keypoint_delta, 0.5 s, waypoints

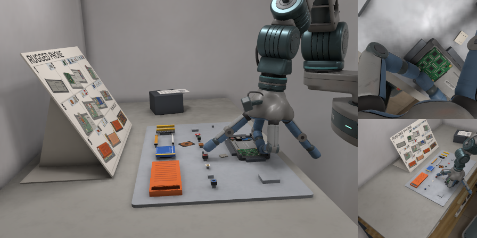R 179 282 734, -13 99 -1, -4 0 100, 0, tips 0 -9 127, 125 0 137, 0 10 128, -126 0 136. Camera 286, -1 24 97, 100 4 0

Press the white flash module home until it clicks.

R500500500500500493500500507t500495501i499500500m500503499r501500501
